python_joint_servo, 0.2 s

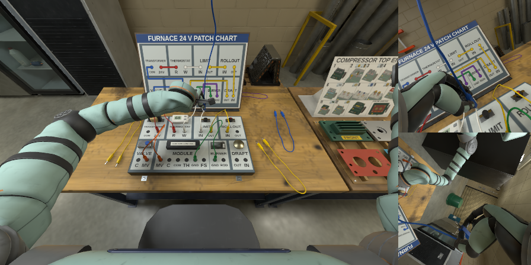R joints 97 53 -28 84 139 -85 -58, 511 -66 586, 72 51 -47, -57 82 1, 3, tips 15 28 90, 16 48 92, 6 38 53. L joints 71 35 -61 105 55 -88 117, 547 -20 183, 17 -35 -92, -99 -6 -16, 4, tips 12 -29 104, 20 -48 106, 5 -44 104. Torso joints 274. Base. Head 0 49. Camera 127 -4 572, 58 0 -81, 0 -100 0
right.servo_j([1.688, 0.922, -0.496, 1.465, 2.419, -1.479, -1.011])
right.gripper.move(0.003)
right.move_thumb(0.015, 0.028, 0.090)
right.move_index(0.016, 0.048, 0.092)
right.move_middle(0.006, 0.038, 0.053)
left.servo_j([1.231, 0.607, -1.058, 1.834, 0.965, -1.536, 2.050])
left.gripper.move(0.004)
left.move_thumb(0.012, -0.029, 0.104)
left.move_index(0.020, -0.048, 0.106)
left.move_middle(0.005, -0.044, 0.104)
torso.move(0.274)
base.move(0.000, 0.000, 0.000)
head.move(0.000, 0.851)

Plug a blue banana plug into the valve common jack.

right.servo_j([1.697, 0.927, -0.499, 1.488, 2.412, -1.470, -0.992])
right.gripper.move(0.000)
right.move_thumb(0.015, 0.035, 0.087)
right.move_index(0.017, 0.041, 0.089)
right.move_middle(0.006, 0.038, 0.052)
left.servo_j([1.225, 0.620, -1.054, 1.863, 0.966, -1.550, 2.065])
left.gripper.move(0.000)
left.move_thumb(0.014, -0.038, 0.101)
left.move_index(0.019, -0.042, 0.103)
left.move_middle(0.005, -0.041, 0.103)
base.move(-0.030, 0.015, 0.000)
head.move(0.001, 0.849)
